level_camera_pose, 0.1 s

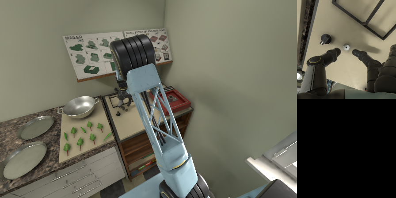R -193 650 710, -1 100 -1, 57 1 82, 35, tips 0 -30 176, 30 125 157, 0 28 178, -30 125 157. Camera 724, 0 63 78, 100 0 0
R452663428499600499557501582035t500500500i500500500m500500500r500500500

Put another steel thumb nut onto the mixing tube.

R452667428499600498557502582034t500501500i500499501m500499500
